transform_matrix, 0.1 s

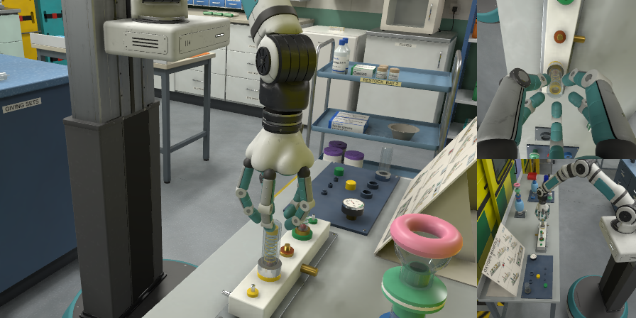R 530 -421 148, 1 -1 -100, 61 -80 1, 39, tips 0 -28 147, 26 -8 147, 16 22 147, -16 23 147, -26 -8 147. Base. Camera 720 -1065 515, -35 86 -38, 92 39 4
matrix: 0.795 0.606 0.011 0.530 0.606 -0.795 -0.008 -0.421 0.004 0.013 -1.000 0.148; gripper: 0.039; thumb: 0.000 -0.028 0.147; index: 0.026 -0.008 0.147; middle: 0.016 0.022 0.147; ring: -0.016 0.023 0.147; little: -0.026 -0.008 0.147
base: 0.000 0.000 0.000

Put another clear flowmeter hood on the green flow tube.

matrix: 0.743 0.664 0.088 0.537 0.670 -0.739 -0.072 -0.383 0.017 0.112 -0.994 0.168; gripper: 0.043; thumb: 0.000 -0.029 0.147; index: 0.027 -0.009 0.147; middle: 0.017 0.024 0.147; ring: -0.017 0.024 0.147; little: -0.027 -0.009 0.147
